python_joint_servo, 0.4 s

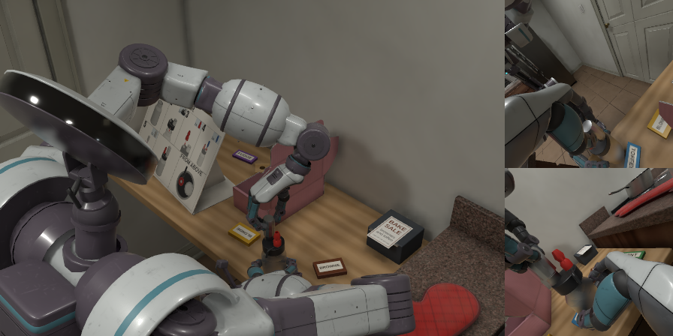R joints 80 15 -124 108 -12 -100 -162, 585 104 68, 73 56 -38, 61 -79 0, 59, tips 21 16 153, 30 96 155, 6 96 154. L joints 110 29 -114 92 119 -98 -143, 592 128 216, 0 0 -100, 93 -36 1, 23, tips 21 -37 153, 34 -80 154, 9 -80 154. Torso joints 542. Base. Camera -280 -701 1299, 56 57 -60, 69 -72 -3
right.servo_j([1.389, 0.258, -2.163, 1.892, -0.215, -1.752, -2.824])
right.gripper.move(0.059)
right.move_thumb(0.021, 0.016, 0.153)
right.move_index(0.030, 0.096, 0.155)
right.move_middle(0.006, 0.096, 0.154)
left.servo_j([1.921, 0.503, -1.995, 1.610, 2.074, -1.708, -2.489])
left.gripper.move(0.023)
left.move_thumb(0.021, -0.037, 0.153)
left.move_index(0.034, -0.080, 0.154)
left.move_middle(0.009, -0.080, 0.154)
torso.move(0.542)
base.move(0.000, 0.000, 0.000)

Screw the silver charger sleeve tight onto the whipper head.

right.servo_j([1.389, 0.260, -2.161, 1.894, -0.214, -1.749, -2.821])
right.gripper.move(0.045)
right.move_thumb(0.027, 0.051, 0.146)
right.move_index(0.029, 0.074, 0.151)
right.move_middle(0.006, 0.085, 0.152)
left.servo_j([1.924, 0.499, -1.999, 1.615, 2.066, -1.712, -2.478])
left.gripper.move(0.008)
left.move_thumb(0.021, -0.043, 0.152)
left.move_index(0.034, -0.077, 0.153)
left.move_middle(0.009, -0.078, 0.153)
